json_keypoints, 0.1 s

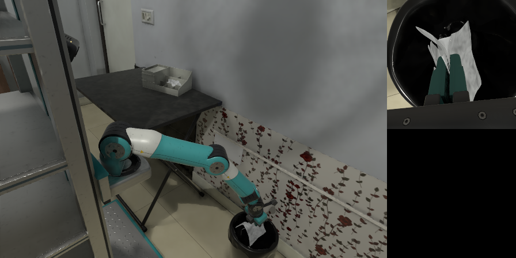R 724 -440 303, 34 -6 -94, -17 -99 0, 2. Camera -41 -744 1251, 60 62 -51, 74 -67 5
{"arm": {"points": [683.3, -432.9, 416.0, 725.5, -429.4, 303.1, 721.7, -451.4, 303.2]}}

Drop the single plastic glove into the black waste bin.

{"arm": {"points": [683.3, -432.9, 397.8, 725.7, -428.8, 285.0, 721.6, -452.1, 285.1]}}
